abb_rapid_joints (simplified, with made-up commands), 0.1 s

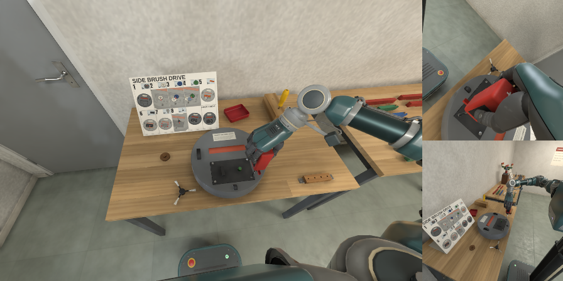R joints 65 78 -73 117 117 -71 -70, 370 -216 1028, 0 0 -100, -21 98 0, 34, tips 25 22 125, 19 73 126, 2 70 125, -13 63 121, -28 65 110. Torso joints 780. Base. Camera 126 -16 1492, 58 -8 -81, -14 -99 0
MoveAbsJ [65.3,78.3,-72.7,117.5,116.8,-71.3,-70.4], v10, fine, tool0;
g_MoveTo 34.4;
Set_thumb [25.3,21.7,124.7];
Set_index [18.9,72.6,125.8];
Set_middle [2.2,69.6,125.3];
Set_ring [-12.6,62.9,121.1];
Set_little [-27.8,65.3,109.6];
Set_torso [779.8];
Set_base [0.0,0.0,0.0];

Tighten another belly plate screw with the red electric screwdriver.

MoveAbsJ [65.8,78.5,-72.2,117.7,117.4,-71.9,-70.0], v20, fine, tool0;
g_MoveTo 19.1;
Set_thumb [21.3,51.7,115.7];
Set_index [19.9,51.6,119.8];
Set_middle [3.3,64.4,124.0];
Set_ring [-12.3,60.7,120.3];
Set_little [-27.7,65.2,109.5];
Set_base [0.2,-0.2,0.0];
